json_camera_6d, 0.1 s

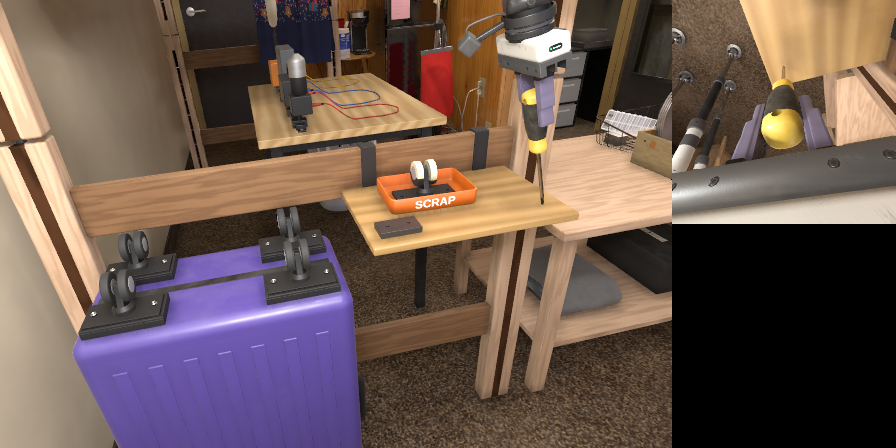R 309 -169 661, 32 81 49, -18 -46 87, 33. Base. Camera 1101, -7 -87 -48
{"arm": {"position": [0.309, -0.169, 0.661], "rotation": [-0.931, 0.364, -0.001, -0.179, -0.457, 0.871], "gripper": 0.033}, "base": [0.000, 0.000, 0.000]}

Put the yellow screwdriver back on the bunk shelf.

{"arm": {"position": [0.286, -0.146, 0.668], "rotation": [-0.940, 0.340, -0.034, -0.197, -0.457, 0.868], "gripper": 0.029}, "base": [0.000, 0.000, 0.000]}
